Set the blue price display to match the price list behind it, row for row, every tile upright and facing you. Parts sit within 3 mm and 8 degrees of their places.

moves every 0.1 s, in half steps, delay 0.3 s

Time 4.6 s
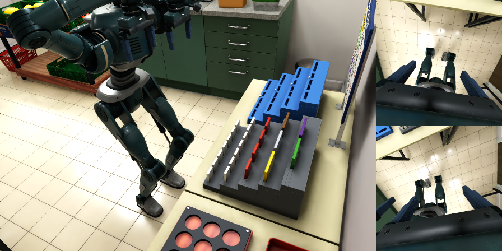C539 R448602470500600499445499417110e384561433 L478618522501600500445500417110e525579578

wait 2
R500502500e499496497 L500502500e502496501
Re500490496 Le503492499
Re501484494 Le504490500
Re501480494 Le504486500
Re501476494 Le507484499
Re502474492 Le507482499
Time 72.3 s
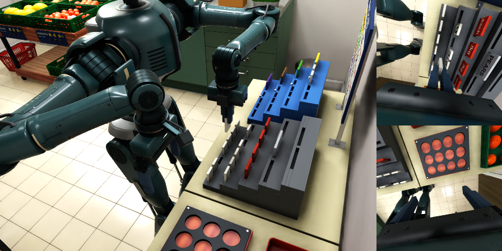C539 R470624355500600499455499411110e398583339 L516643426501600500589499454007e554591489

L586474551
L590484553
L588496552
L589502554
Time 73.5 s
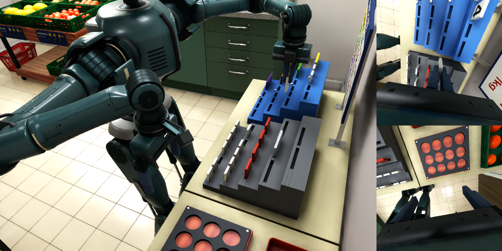C539 R470624355500600499455499411110e398583339 L572634460500600500589500454007e555586532

L568516539e498496508
L549520528
L526524515
L512522508
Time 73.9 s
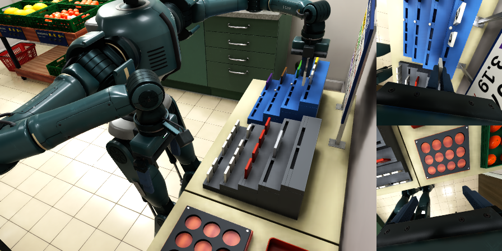C539 R470624355499600499455499411110e398582339 L590636472500600499589500454007e554586537

hold
hold
hold
hold
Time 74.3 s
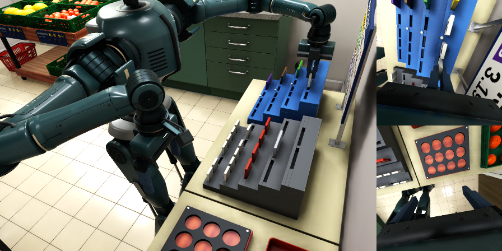C539 R470624355500600499455499411110e398583339 L595641475500600500589499454007e553587537

Re497490501 L500512500e500496500
L500524500
L500532500
L500532500
L501518498
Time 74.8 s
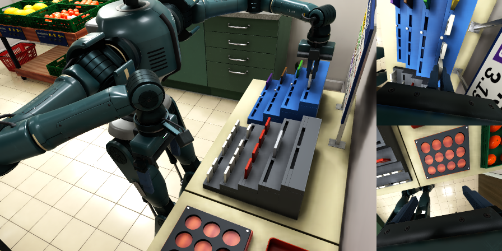C539 R470624355499600499455499411110e398582339 L595641475501600499589499454007e553587537

L498506499
hold
L500500500
L502500501500500500515
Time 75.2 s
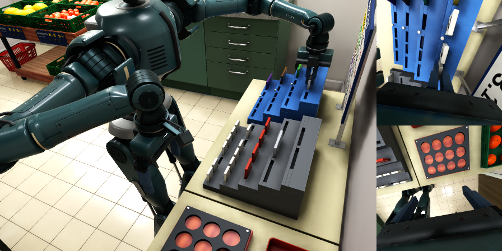C539 R470624355499600499455499411110e398582339 L595647475500600500589499454007e553589537

L500500500
hold
hold
L500498500
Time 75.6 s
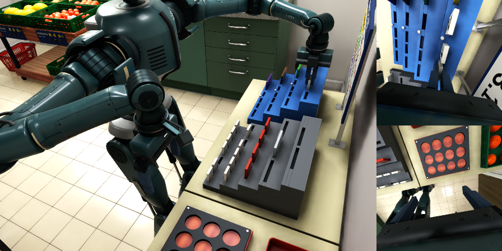C539 R470624355499600499455499411110e398582339 L595647475501600500589499454007e553589537

L500482500
L499462497
L490442488
L474432476
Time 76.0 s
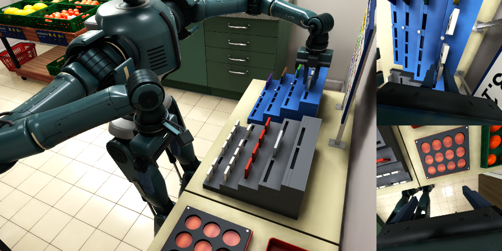C539 R470624355499600499455499411110e398582339 L595647475501600500589499454022e553589537

L451452454
L432478434
L422504427
L422520427
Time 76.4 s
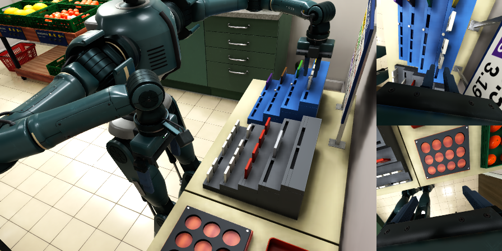C539 R470624355499600499455499411110e398582339 L592636472501600499589499454022e554585537

L423530429
L422534427499500502500e509508444
L422532427e507508439
L424532428
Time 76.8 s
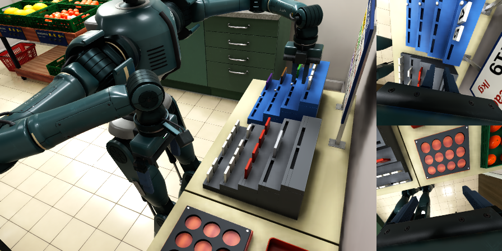C539 R470624355499600499455499411110e398582339 L577635457501600500589499454022e556585529

L423536429
L427542431
L433552436
L443564448502500501500
